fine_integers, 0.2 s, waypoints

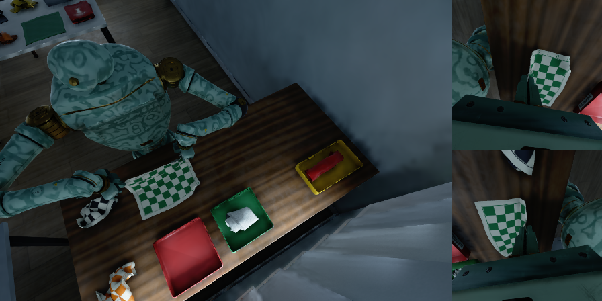R 341 -152 165, -18 21 -96, -98 -17 14, 2. L 341 132 164, -17 -21 -96, 98 -13 -15, 2. Base. Camera 763 118 1005, -37 21 -91, 50 87 0
34102,-15219,16550,-23306,19967,4199,226,34079,13199,16446,22872,20449,-4193,195,0,0,0

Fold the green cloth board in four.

34107,-15219,16560,-23308,19970,4199,349,34087,13201,16455,22877,20472,-4166,302,10,-7,3
